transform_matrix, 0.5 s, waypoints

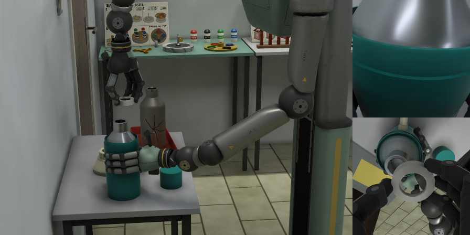R 553 -4 310, -2 -1 -100, -85 -53 2, 47, tips 0 -30 144, 23 24 146, 0 34 147, -23 25 146. L 582 2 125, 81 -58 -9, -59 -81 0, 92, tips 0 56 145, 23 -53 147, 0 -54 147, -23 -55 146. Base. Camera 838 1660 801, -25 -92 -31, -96 26 -2
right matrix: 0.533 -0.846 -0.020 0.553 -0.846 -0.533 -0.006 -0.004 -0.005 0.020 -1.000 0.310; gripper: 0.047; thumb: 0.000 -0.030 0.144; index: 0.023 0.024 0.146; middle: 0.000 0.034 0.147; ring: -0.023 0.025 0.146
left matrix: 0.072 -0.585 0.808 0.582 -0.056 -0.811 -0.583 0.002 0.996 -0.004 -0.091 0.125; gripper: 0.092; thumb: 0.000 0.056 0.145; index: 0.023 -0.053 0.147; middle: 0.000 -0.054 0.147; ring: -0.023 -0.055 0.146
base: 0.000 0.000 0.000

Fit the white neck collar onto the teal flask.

right matrix: 0.533 -0.846 -0.016 0.568 -0.846 -0.533 -0.006 0.008 -0.003 0.016 -1.000 0.305; gripper: 0.032; thumb: 0.000 0.002 0.132; index: 0.023 0.008 0.142; middle: 0.000 0.015 0.142; ring: -0.023 0.008 0.141
left matrix: 0.074 -0.585 0.807 0.582 -0.057 -0.811 -0.583 0.002 0.996 -0.003 -0.093 0.125; gripper: 0.078; thumb: 0.000 0.025 0.144; index: 0.023 -0.037 0.148; middle: 0.000 -0.036 0.147; ring: -0.023 -0.036 0.147
